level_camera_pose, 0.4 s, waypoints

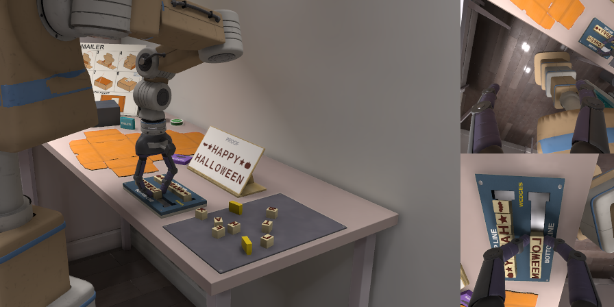R -177 487 1159, 0 100 0, -82 0 -57, 20, tips 0 -20 146, 0 17 146. L -519 147 1274, 0 100 0, 90 0 -44, 126, tips 0 75 146, 0 -74 147. Base. Camera 515, 0 32 95, 100 -1 0
R456622540500600500418500443020t500500500i500500500 L370537568500600500590500456126t500500500i500500500 B500500500

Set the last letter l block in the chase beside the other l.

R458615538500600500419500442036t500494500i500509500
